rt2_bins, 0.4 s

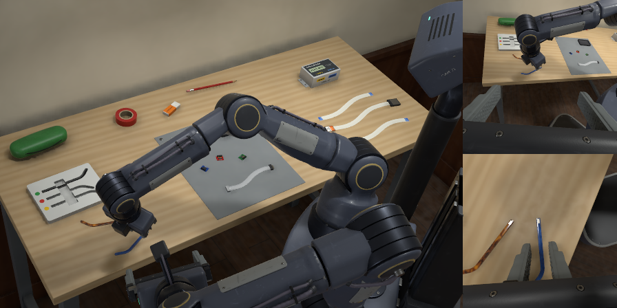R 522 54 43, -8 -36 -93, -97 23 0, 24. L 369 315 311, 40 -73 -55, -82 -56 15, 110. Camera 171 953 1250, 12 -71 -69, -95 -28 12

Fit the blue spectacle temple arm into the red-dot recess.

0 128 128 106 127 130 130 199 128 128 128 128 128 128 0
